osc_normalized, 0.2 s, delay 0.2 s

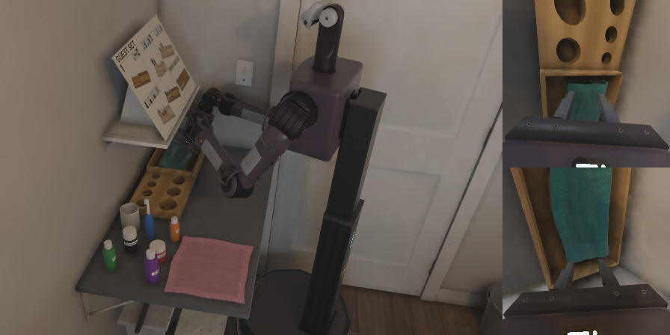R 640 -147 94, 44 5 -90, 84 32 43, 45. L 573 59 94, 42 10 -90, 85 31 43, 45. Base. Camera -297 1380 1160, 32 -76 -57, -90 -43 7

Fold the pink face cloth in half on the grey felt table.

[-0.143, 0.038, 0.042, -0.003, -0.017, -0.014, 0.18, -0.138, 0.039, 0.039, 0.025, 0.007, 0.012, 0.19, 0.000, 0.000, 0.000]
